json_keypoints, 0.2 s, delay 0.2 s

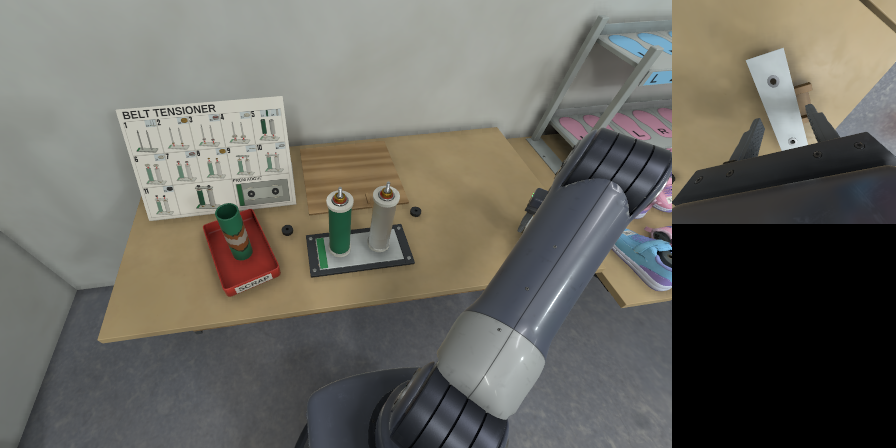R 460 -449 45, -1 0 -100, -69 -72 0, 62. Base. Head -8 51. Camera 16 141 729, 62 -9 -78, -14 -99 0
{"arm": {"points": [461.1, -449.1, 164.5, 488.6, -419.3, 44.4, 432.1, -478.7, 44.7]}, "base": [0.0, 0.0, 0.000], "head": [-0.140, 0.890]}

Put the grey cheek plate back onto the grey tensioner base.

{"arm": {"points": [459.7, -446.4, 142.6, 487.2, -416.6, 22.5, 430.3, -475.6, 22.8]}, "base": [0.0, 0.1, 0.000], "head": [-0.142, 0.889]}
